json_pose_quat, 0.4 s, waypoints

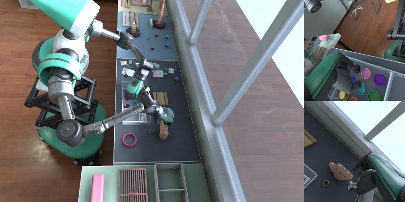R 582 -338 926, 0 1 -100, 97 26 0, 20, tips 15 22 124, 15 71 125, 6 43 74, -10 40 66, -22 39 60. L 412 -108 817, 0 -1 -100, 55 83 -1, 22, tips 15 -22 125, 15 -73 126, 6 -44 74, -10 -41 65, -21 -40 59. Base. Camera 401 -926 1827, 11 62 -78, 99 0 14
{"right": {"position": [0.582, -0.338, 0.926], "rotation": [0.004, -0.609, -0.793, -0.003], "gripper": 0.020, "thumb": [0.015, 0.022, 0.124], "index": [0.015, 0.071, 0.125], "middle": [0.006, 0.043, 0.074], "ring": [-0.010, 0.040, 0.066], "little": [-0.022, 0.039, 0.060]}, "left": {"position": [0.412, -0.108, 0.817], "rotation": [0.004, 0.289, 0.957, -0.005], "gripper": 0.022, "thumb": [0.015, -0.022, 0.125], "index": [0.015, -0.073, 0.126], "middle": [0.006, -0.044, 0.074], "ring": [-0.010, -0.041, 0.065], "little": [-0.021, -0.040, 0.059]}, "base": [0.000, 0.000, 0.000]}

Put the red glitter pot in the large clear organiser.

{"right": {"position": [0.582, -0.337, 0.926], "rotation": [0.003, -0.609, -0.793, -0.002], "middle": [0.006, 0.043, 0.073], "ring": [-0.010, 0.041, 0.065], "little": [-0.021, 0.039, 0.059]}, "left": {"position": [0.447, 0.034, 0.832], "rotation": [0.003, 0.105, 0.994, -0.001], "index": [0.015, -0.072, 0.126], "ring": [-0.010, -0.040, 0.066], "little": [-0.021, -0.039, 0.060]}}
